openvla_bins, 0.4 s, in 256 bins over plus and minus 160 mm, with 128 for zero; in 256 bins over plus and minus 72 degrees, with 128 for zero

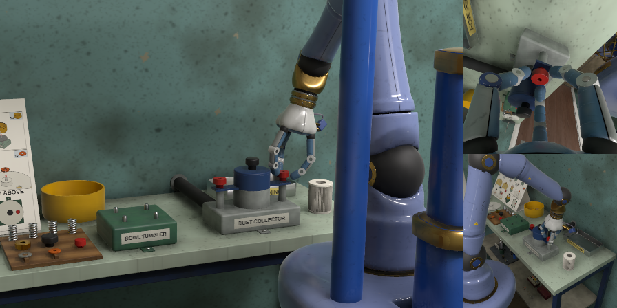R 116 36 1713, -26 96 11, 28 19 -94, 33, tips 0 -25 147, 21 13 147, -21 12 146. Base. Camera 521, 1 -98 -22

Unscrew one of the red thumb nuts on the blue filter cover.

128 130 128 123 145 130 46 128 132 128 124 126 129 131 126 128 128 128 128
